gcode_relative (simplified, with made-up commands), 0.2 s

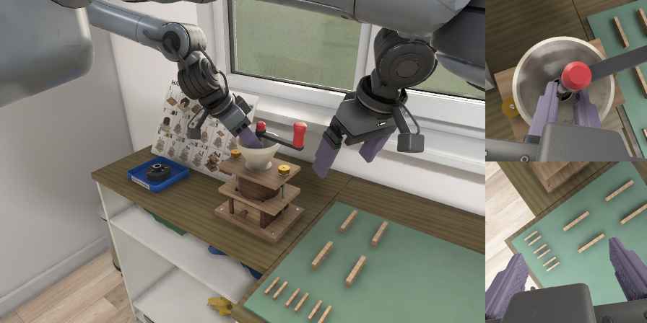R 248 -463 1075, 26 26 -93, 70 -71 0, 94. L 413 -248 1003, 37 -43 -82, -77 -64 -2, 21. Base. Camera -299 -462 1366, 83 28 -49, 30 -95 -3

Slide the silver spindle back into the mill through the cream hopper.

T2 G91 G1 X-7.5 Y9.1 Z15.9
